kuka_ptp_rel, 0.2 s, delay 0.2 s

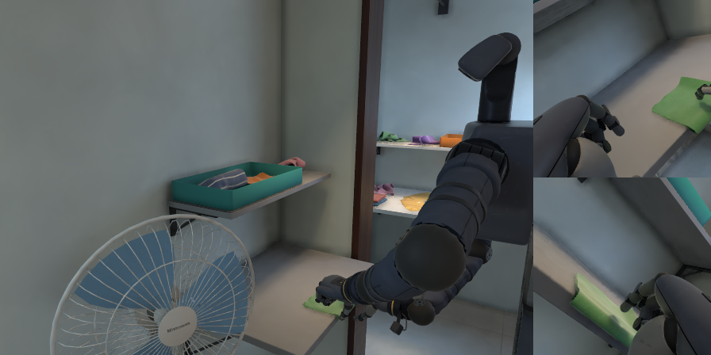R joints -2 4 -69 77 -88 -75 101, 384 28 764, 71 -14 -68, 69 -1 72, 37, tips 15 11 124, 15 82 126, 6 44 74, -10 40 66, -21 39 60. L joints 14 80 -70 128 -41 -23 110, 361 222 872, 23 -30 -92, -87 36 -34, 33, tips 15 -13 124, 15 -80 125, 6 -44 74, -10 -40 66, -21 -39 59. Torso joints 764. Base. Camera 19 1109 1419, 52 -83 -21, -85 -53 0

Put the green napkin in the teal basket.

R: PTP_REL {A1 0.70, A2 -0.16, A3 0.21, A4 -0.56, A5 -0.21, A6 0.15, A7 0.48}
R: GRIP(30.2)
R: SET_thumb({thumb_x 0.1, thumb_y 1.3, thumb_z 0.0})
R: SET_index({index_x 0.0, index_y -1.6, index_z 0.0})
L: PTP_REL {A1 0.02, A2 -0.01, A3 -0.02, A4 0.02, A5 0.06, A6 -0.03, A7 -0.07}
L: GRIP(33.5)
